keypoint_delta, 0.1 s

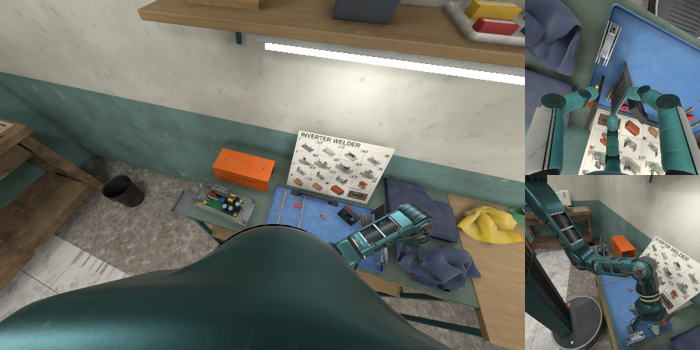R 485 699 176, 3 98 20, -91 -5 41, 50, tips 0 -33 152, 28 16 152, -29 17 152. Base. Camera 843, 0 84 54, 100 0 0

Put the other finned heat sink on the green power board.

R511511467491501472495507457t500501500i500500500m500500500
